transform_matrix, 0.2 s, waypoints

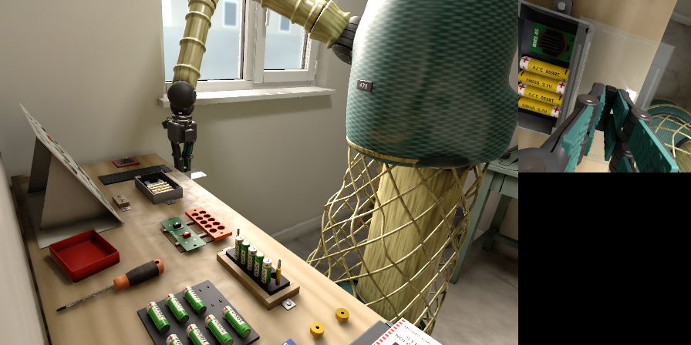R 653 -299 80, 2 0 -100, -97 -25 -2, 11. Base. Camera 872 729 484, -41 -83 -38, -91 42 6
matrix: 0.246 -0.969 0.022 0.653 -0.969 -0.246 0.003 -0.299 0.003 -0.022 -1.000 0.080; gripper: 0.011
base: 0.000 0.000 0.000

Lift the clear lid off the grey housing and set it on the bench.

matrix: 0.243 -0.970 0.013 0.636 -0.970 -0.243 -0.001 -0.302 0.005 -0.013 -1.000 0.040; gripper: 0.000
